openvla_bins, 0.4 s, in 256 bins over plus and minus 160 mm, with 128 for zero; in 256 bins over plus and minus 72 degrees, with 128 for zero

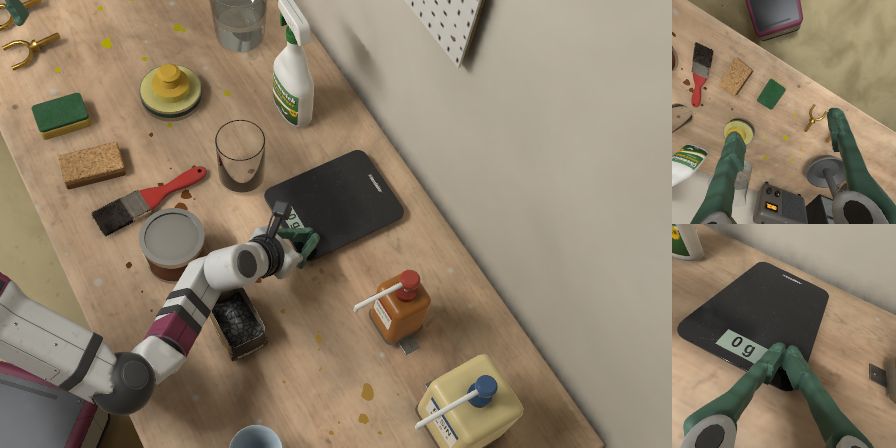R -49 26 1416, 53 -20 82, 70 65 -30, 0. L -557 -348 1274, -7 48 88, -96 -26 7, 100. Camera 1293, 7 -48 -87

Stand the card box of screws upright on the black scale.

116 132 84 116 117 104 102 129 128 128 128 128 128 255
